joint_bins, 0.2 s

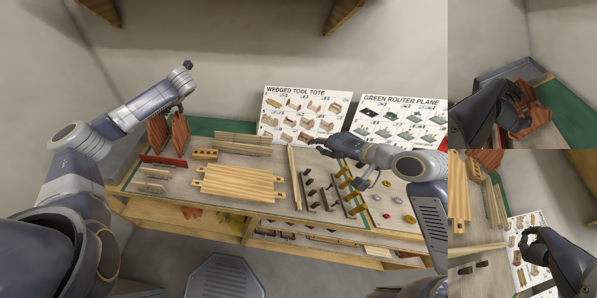R joints 80 57 -69 109 69 -62 -35, 513 -305 205, 44 -11 -89, 68 69 25, 0, tips 33 78 94, 29 110 121, 5 40 64, -10 37 59, -22 38 54. L joints 36 84 -74 79 34 -105 120, 628 307 250, 41 0 -91, -11 -99 -5, 40, tips 15 -19 124, 21 -75 125, 4 -74 125, -12 -75 122, -28 -77 109. Torso joints 628. Base. Head 9 49. Camera 111 11 626, 65 10 -75, 15 -99 0

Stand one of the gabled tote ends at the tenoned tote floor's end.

130 131 130 116 156 122 84 0 128 128 128 128 128 128 128 128 128 128 128 128 128 128 128 128 128 128 128 128 128 128 107 128 128 128 128 128 128 128 128 128 128 128 128 128 128 128 128 128 128 128 128 128
